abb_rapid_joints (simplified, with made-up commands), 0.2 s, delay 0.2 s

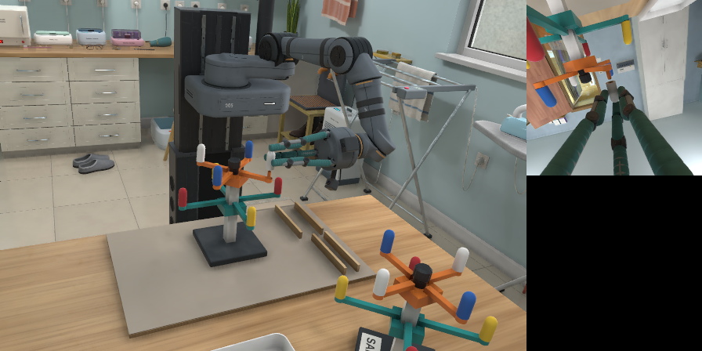R joints -77 65 75 78 -121 116 86, 526 -54 1095, 6 -100 1, 88 5 -48, 22. Torso joints 864. Base. Camera 1320 -473 1467, -81 40 -43, 41 91 9
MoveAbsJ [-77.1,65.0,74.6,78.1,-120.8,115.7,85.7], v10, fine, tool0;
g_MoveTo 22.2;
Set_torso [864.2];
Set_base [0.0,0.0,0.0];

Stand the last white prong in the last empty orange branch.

MoveAbsJ [-74.3,61.5,78.7,75.7,-122.2,118.2,82.9], v100, fine, tool0;
g_MoveTo 13.6;
Set_base [0.0,-0.2,0.0];
